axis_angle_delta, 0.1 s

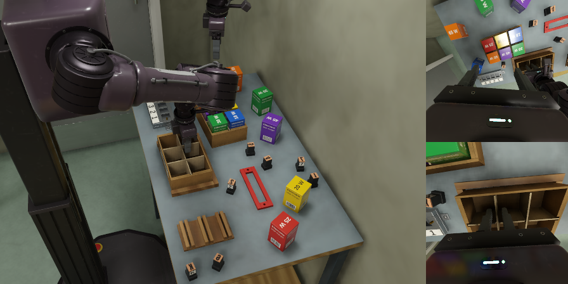R 324 89 878, 0 0 -100, 1 -100 0, 22. L 477 253 1132, 0 -1 -100, -35 -94 1, 80. Base. Camera 120 -866 1867, 21 68 -71, 96 -29 1

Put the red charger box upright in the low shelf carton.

right position: 0.1 0.0 3.7; rotation: -0.19 -0.01 0.98 0.3
left position: 0.0 0.0 0.0; rotation: 0.99 0.16 -0.03 0.1
base: 0.0 0.0 0.0
